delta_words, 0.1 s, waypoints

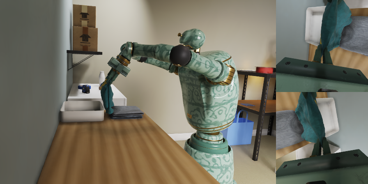R -171 128 1227, -51 82 -25, -82 -55 -15, 7. L -148 131 1098, -54 84 0, 83 54 15, 8. Base. Camera 337, 1 16 99, 100 -5 0

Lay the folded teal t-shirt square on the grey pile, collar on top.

R right 11 down 8 away 3 tipaway 0 close 2 L right 10 down 8 away 3 tipleft 1 close 3 B500501500
